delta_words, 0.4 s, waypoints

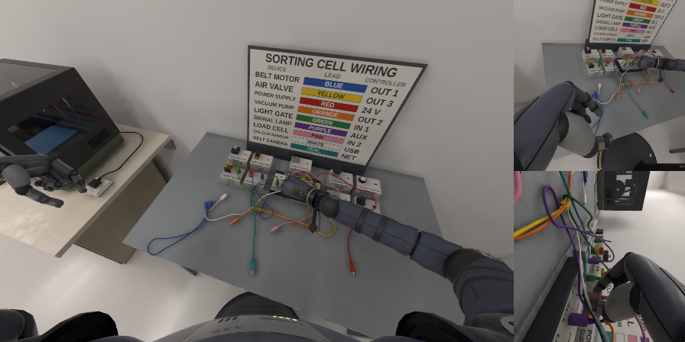R 127 624 444, -2 60 80, -97 -21 13, 1, tips 13 35 124, 16 57 126, 7 45 63, -10 43 56, -22 41 51. L -411 341 215, 64 65 -41, -35 -22 -91, 17, tips 15 -25 124, 15 -70 126, 6 -43 74, -10 -40 66, -21 -39 60. Base. Head 0 50. Camera 1497, 0 77 64, 100 0 0

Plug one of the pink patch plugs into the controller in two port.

R left 1 down 6 tipaway 0 close 1t503511497i502487496m500500500r500500500l500500501 L right 0t500500500i500500500m500500500r500500500l500500500 B500500500
